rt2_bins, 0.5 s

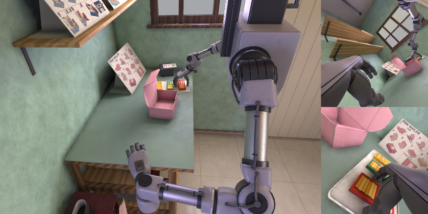R 316 -645 819, 0 0 -100, 98 18 0, 75, tips 15 2 124, 25 92 125, 5 91 125, -15 92 122, -37 92 108. L 418 243 972, 33 -72 -61, -26 56 -79, 51, tips 15 -14 125, 24 -80 125, 5 -80 125, -14 -81 122, -35 -81 109. Base. Camera 214 819 1653, 15 -80 -58, -99 -16 -4

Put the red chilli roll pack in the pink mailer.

0 128 128 127 129 128 130 97 128 136 128 127 122 128 128 121 128 129 121 128 129 122 129 128 128 128 128 128 128 119 128 128 128 128 128 128 128 128 128 128 128 128 128 128 128 128 128 128
